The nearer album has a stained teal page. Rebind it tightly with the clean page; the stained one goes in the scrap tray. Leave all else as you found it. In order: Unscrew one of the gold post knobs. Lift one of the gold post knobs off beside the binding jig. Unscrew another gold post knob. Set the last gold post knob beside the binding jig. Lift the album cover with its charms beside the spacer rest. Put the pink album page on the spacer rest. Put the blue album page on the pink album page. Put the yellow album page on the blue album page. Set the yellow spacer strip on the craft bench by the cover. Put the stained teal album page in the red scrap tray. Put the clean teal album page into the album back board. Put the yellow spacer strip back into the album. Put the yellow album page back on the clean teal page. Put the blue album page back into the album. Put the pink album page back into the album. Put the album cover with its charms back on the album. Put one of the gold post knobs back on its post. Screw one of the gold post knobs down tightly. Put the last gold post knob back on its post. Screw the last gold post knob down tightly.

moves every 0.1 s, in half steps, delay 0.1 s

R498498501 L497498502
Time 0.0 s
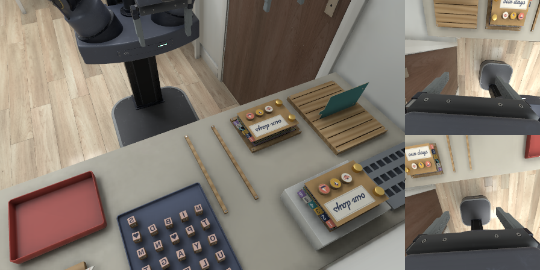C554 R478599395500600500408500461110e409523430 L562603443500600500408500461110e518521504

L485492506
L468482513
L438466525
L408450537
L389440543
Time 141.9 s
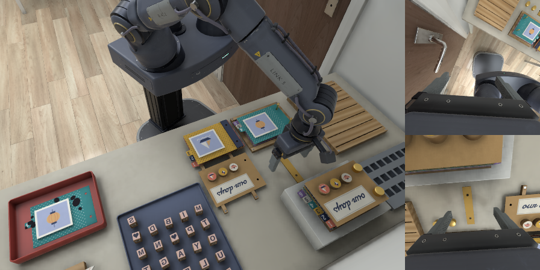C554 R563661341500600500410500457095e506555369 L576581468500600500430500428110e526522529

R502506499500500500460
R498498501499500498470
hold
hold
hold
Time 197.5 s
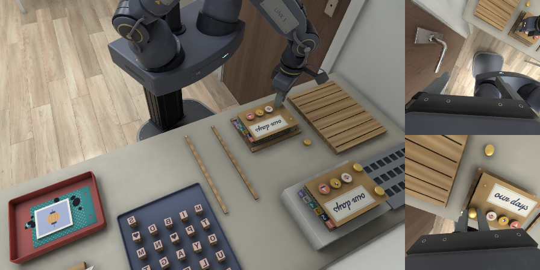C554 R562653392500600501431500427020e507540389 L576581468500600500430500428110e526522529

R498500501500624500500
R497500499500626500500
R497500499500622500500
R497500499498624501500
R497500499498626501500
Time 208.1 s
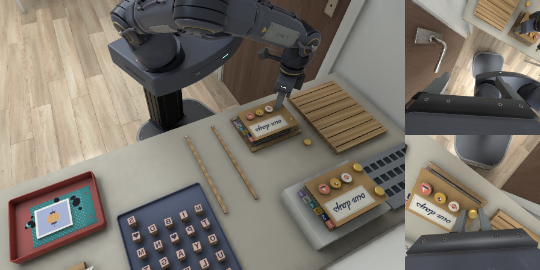C554 R562654392500600500542500591028e500558362 L576581468500600500430500428110e526522529

hold
hold
R498500501500510500487
R498500501500526500500e503500501
R498498501500564500500
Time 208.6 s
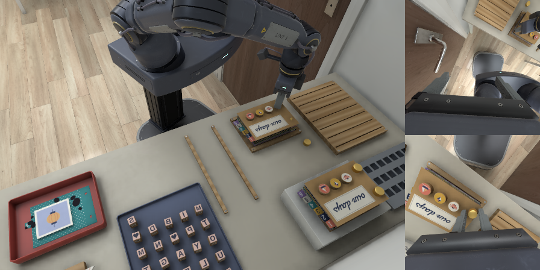C554 R562654392500600500544500590028e500558362 L576581468500600500430500428110e526522529

R497498499500602500500
R497498499498622501500
R497498499498628501500
R497498499500628500492
R497498499500628500500e506478527
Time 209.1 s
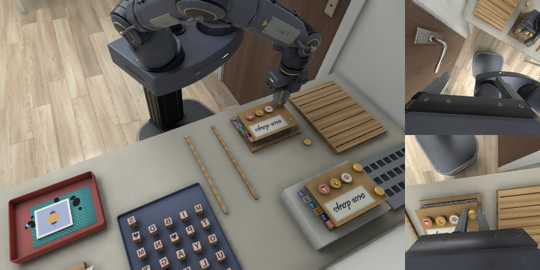C554 R563654392500600500596500528020e502553367 L576581468500600500430500428110e526522529

R497498499500626500500
R497498499498626501500
R497498499498628501500
R497498499500626500500
R498498501500628500500
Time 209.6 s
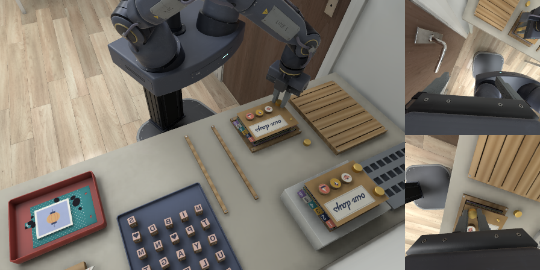C554 R562654392500600500557500418020e504545377 L576581468500600500430500428110e526522529

R498498501500626500500
R498498501500628500500
R497498499500626500500
R498498501500628500500
R498498501500626500500
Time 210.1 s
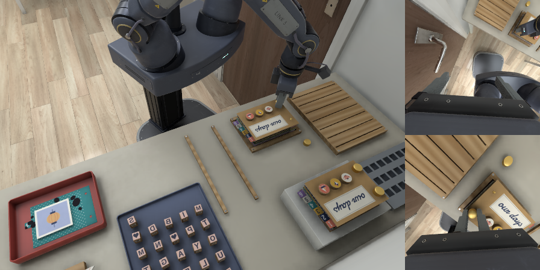C554 R563654392500600500461500408020e506541386 L576581468500600500430500428110e526522529

R498498501500626500500e512490539
R498498501500626500500
R497498499500628500500
R498498501500624500500
R498498501500628500500
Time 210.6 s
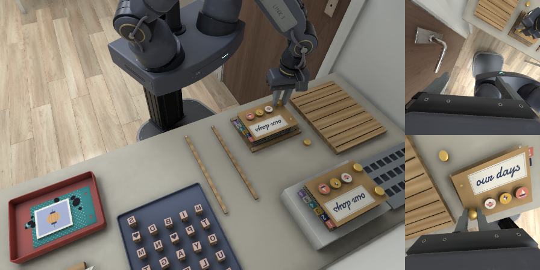C554 R563654392500600500400500494020e509538397 L576581468500600500430500428110e526522529

R498498501500624500500
R497498499500628500500
R497498499500618500500
R497498499500576500500
hold
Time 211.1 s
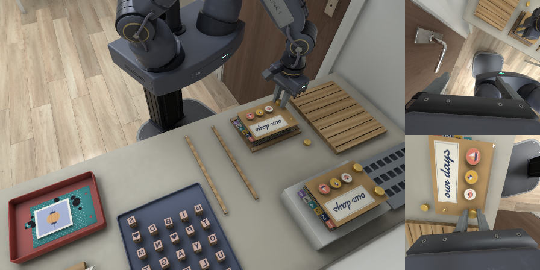C554 R563654392500600500450500587020e513538410 L576581468500600500430500428110e526522529

R497498499500504500500
hold
R497498499500500500510
R497498499500496500508
R497498499500490500500
R497498499500480500500
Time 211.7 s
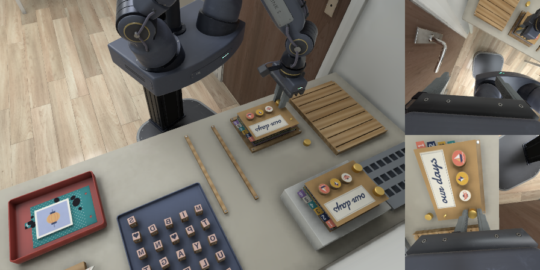C554 R563654392500600500461500592027e513538412 L576581468500600500430500428110e526522529

R498500501500466500500
R498500501500430500500
R497498499500398500500
R497498499500378500500e484500442
R497498502500378500500
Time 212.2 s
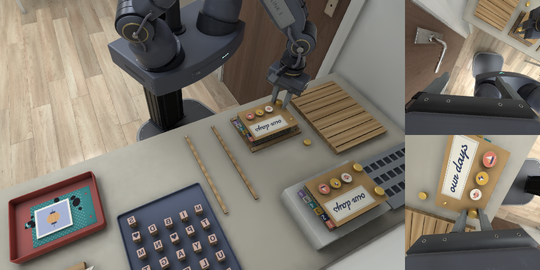C554 R563654392500600500417500555028e512537406 L576581468500600500430500428110e526522529

R498498501502378499500
R498498501500374500500
R497498499500376500500
R497498502500376500500
R497500499500376500500
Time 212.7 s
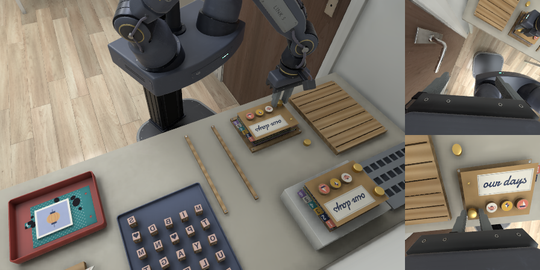C554 R563654392500600500413500451028e508539393 L576581468500600500430500428110e526522529

R497500499500374500500
R497500499500374500500
R498498501500378500500
R498498501500374500500
R498498501500376500500
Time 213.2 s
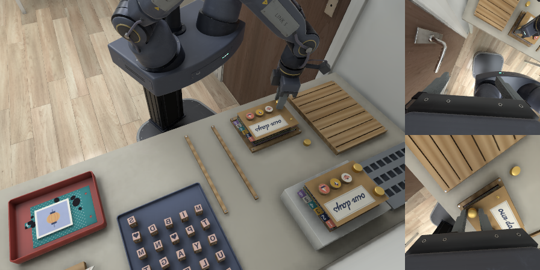C554 R562654392500600500504500400028e505542382 L576581468500600500430500428110e526522529

R497500499500372500500
R498500501500374500500
R498498501500374500500e491528459
R498498501500376500500
R497498499500374500500
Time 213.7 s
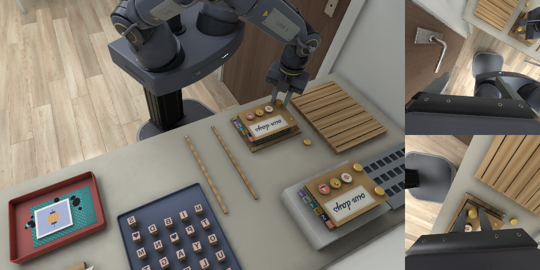C554 R563654392500600500591500460028e503548372 L576581468500600500430500428110e526522529

R498500501500376500500
R498500501500374500500
R498498501500374500500
R498498501500378500500
R498498501500386500500e494530473
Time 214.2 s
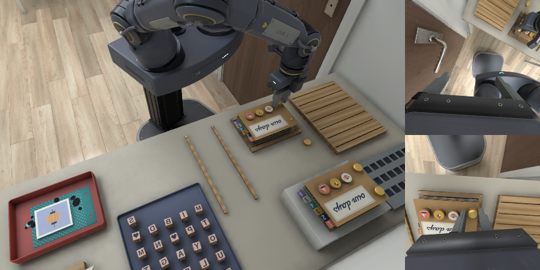C554 R562654392500600500577500564028e501555365 L576581468500600500430500428110e526522529

R498500501500424500500
R497500499
hold
hold
R498498501500510500487
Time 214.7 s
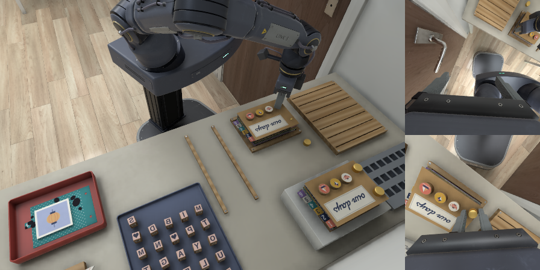C554 R562654391500600500542500591028e500559361 L576581468500600500430500428110e526522529

R498498501500526500500
R498498501499564498500
R498500501499602498500
R497500499500620500500
R497500499500628500500
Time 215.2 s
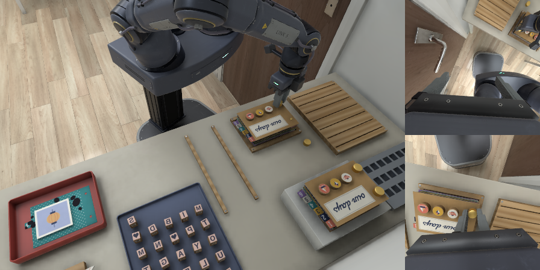C554 R563654392500600500582500557020e501556364 L576581468500600500430500428110e526522529

R497500499499628498492
R497500499499626498500
R497500499500628500500e507478528
R497500499500626500500
R497500499498628501500
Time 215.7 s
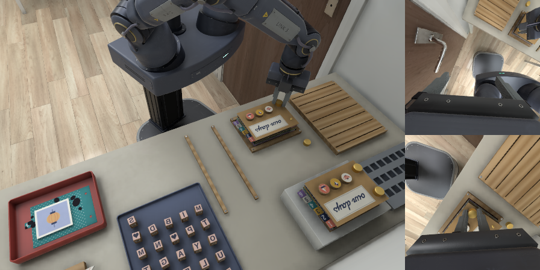C554 R563654392500600500588500452020e503549371 L576581468500600500430500428110e526522529

R497500499498628501500
R497500499499626498500
R497500499499630498500
R497500499500626500500
R497500499498626501500
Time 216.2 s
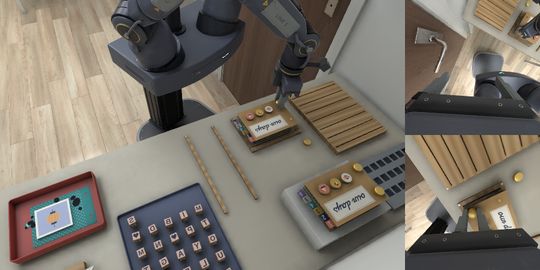C554 R563654392500600500494500400020e505543381 L576581468500600500430500428110e526522529

R496500500498626501500e511486540
R496500500500626500500
R496500500500628500500
R498500501498626501500
R498500501498626501500
